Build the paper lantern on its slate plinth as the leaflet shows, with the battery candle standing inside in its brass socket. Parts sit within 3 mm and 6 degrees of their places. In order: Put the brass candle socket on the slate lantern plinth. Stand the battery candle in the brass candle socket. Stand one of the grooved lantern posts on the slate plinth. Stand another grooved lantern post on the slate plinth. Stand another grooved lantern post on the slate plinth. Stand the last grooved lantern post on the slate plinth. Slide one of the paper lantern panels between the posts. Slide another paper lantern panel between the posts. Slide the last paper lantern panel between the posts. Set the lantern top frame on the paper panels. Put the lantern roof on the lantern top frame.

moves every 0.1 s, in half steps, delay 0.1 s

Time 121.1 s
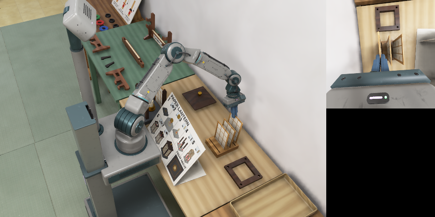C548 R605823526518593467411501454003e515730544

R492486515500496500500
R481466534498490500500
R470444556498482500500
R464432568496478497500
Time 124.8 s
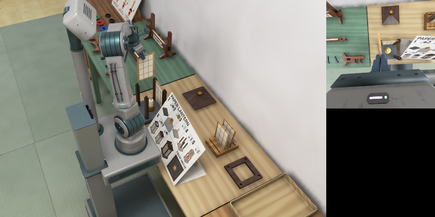C548 R478777592532593519549501413003e453688501

R502508500
R502512502
R502514502
R500514502
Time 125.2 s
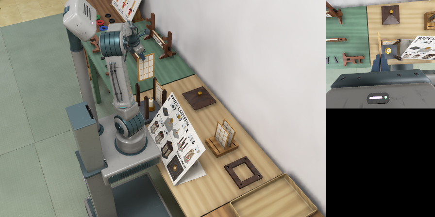C548 R478778593532593518548501413003e453688501

R500512500
R500512500
R502512500
R500512500
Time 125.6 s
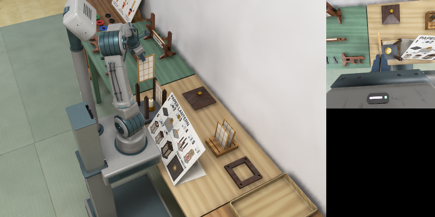C548 R478780593532593518549501413003e452689503

R500512498
R500514498
R500514500
R500512500
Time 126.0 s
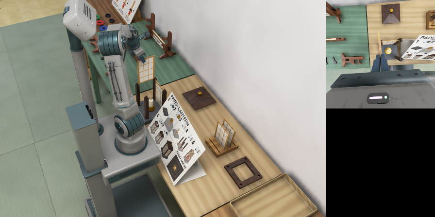C548 R478783593532593519549501413003e451689503

R500512500
R500512500
R500514500
R500514500
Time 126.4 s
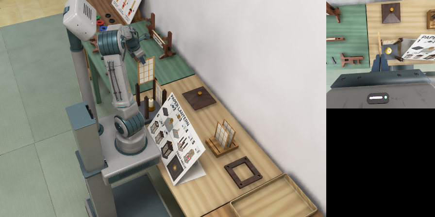C548 R478785593532593519549501413003e450689505

R500512498e489502505
R500510500e492502503
R498506500
hold
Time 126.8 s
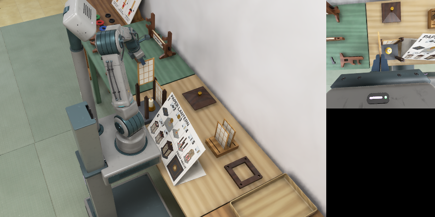C548 R478787593532593519549501413003e449690506

hold
R500520498
R500538500
R500550500
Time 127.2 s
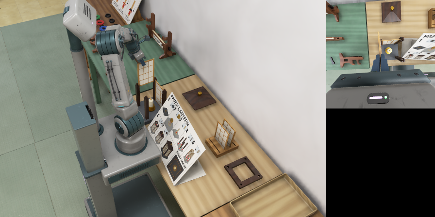C548 R478789593532593518549500413003e448690506

R500552500
R500556498
R500560500
R500564500
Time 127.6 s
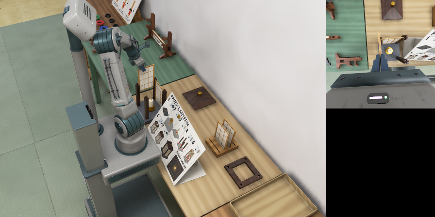C548 R478800593532593519549500413003e445693512

R500568500
R500568500500500500500
R500570498
R500570498
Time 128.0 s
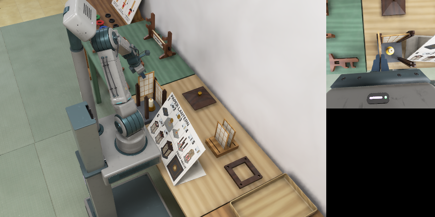C548 R478814593533593518549500413003e441698520

R500566498
R500554500
R500542500
R500530500
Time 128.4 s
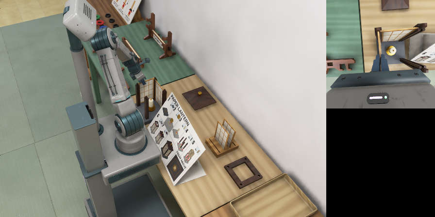C548 R478826593533593518549500413003e438704529

R500522498
R500512500
hold
R500508500
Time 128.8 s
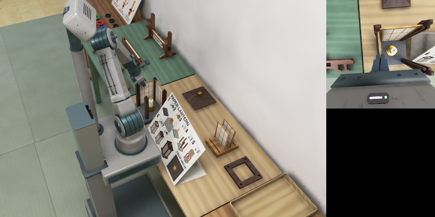C548 R478829593533593519549500413003e437706532

hold
R500502500
hold
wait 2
R500502500500500500515
